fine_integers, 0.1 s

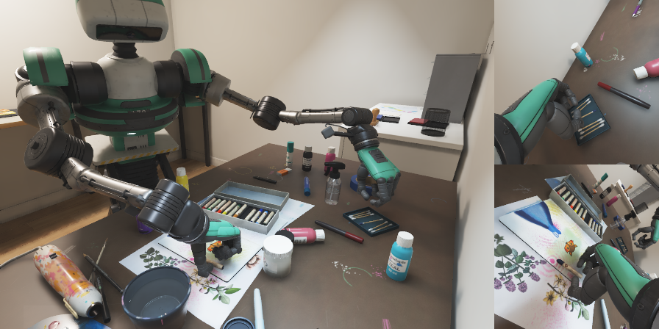R 613 -3 5, 11 6 -99, -44 90 1, 10, tips 17 29 106, 18 65 107, 7 43 74, -10 40 66, -21 39 60. L 696 388 62, 0 0 -100, -97 25 0, 1, tips 17 -35 106, 19 -59 108, 7 -44 74, -10 -40 66, -22 -39 60. Base. Camera 1008 -202 406, -76 53 -37, 57 82 0
61332,-252,468,-6828,29359,554,1029,1714,2888,10613,1754,6500,10724,655,4335,7423,-1019,4033,6597,-2149,3913,5970,69568,38802,6235,-19266,24797,76,126,1733,-3497,10640,1878,-5858,10823,654,-4388,7432,-1002,-3986,6580,-2170,-3891,5957,0,0,0

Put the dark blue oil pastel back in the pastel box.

61359,-244,-80,-6829,29358,560,1096,1717,2880,10615,1745,6480,10737,649,4409,7434,-1026,3961,6633,-2072,3867,5990,69572,38789,6210,-19264,24799,79,111,1737,-3505,10640,1875,-5859,10819,653,-4392,7447,-1006,-3983,6571,-2148,-3884,5960,0,-8,2
